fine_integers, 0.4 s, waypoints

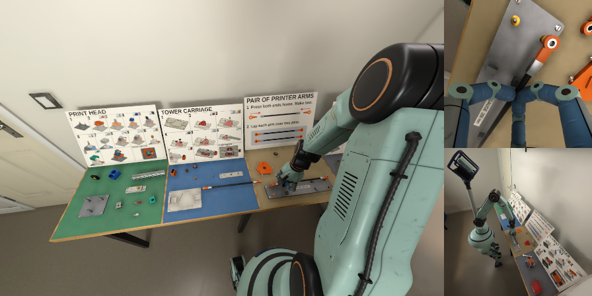R 337 -153 31, 1 -1 -100, 100 -1 1, 1, tips 0 -12 131, 5 4 131, -5 4 131. Base. Head -8 50. Camera 47 199 696, 64 -9 -77, -14 -99 0
33687,-15344,3114,22190,22051,-27,86,0,-1226,13071,535,377,13144,-511,399,13127,0,0,0,-1379,8732

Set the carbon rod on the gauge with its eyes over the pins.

33684,-15415,2693,22300,22001,59,1568,0,607,11642,-1849,-1059,10481,1829,-1010,10413,2,12,3,-1349,8735
